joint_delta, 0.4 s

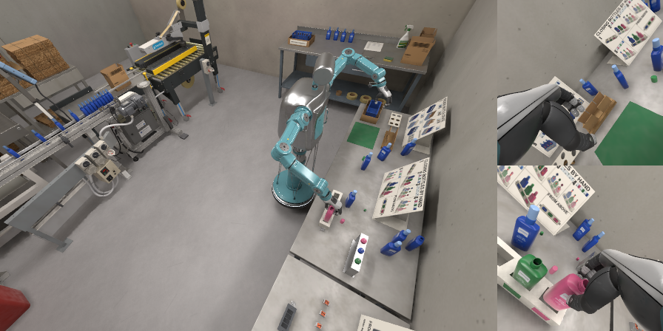R joints 40 94 -59 89 98 -32 -7, 411 -578 163, -1 0 -100, 100 -1 -1, 29, tips 15 24 124, 20 67 125, 4 67 126. L joints -18 109 17 112 95 -43 17, 454 382 308, 0 0 -100, -97 26 0, 48, tips 15 -15 124, 21 -78 125, 4 -78 125. Torso joints 438. Base. Camera 361 -1279 1308, -38 51 -77, 85 52 -7

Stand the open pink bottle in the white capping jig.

R485477488480495525490485t501516496i500491498m500494498 L500500500500500500500501t500500500i500500500 B500500500
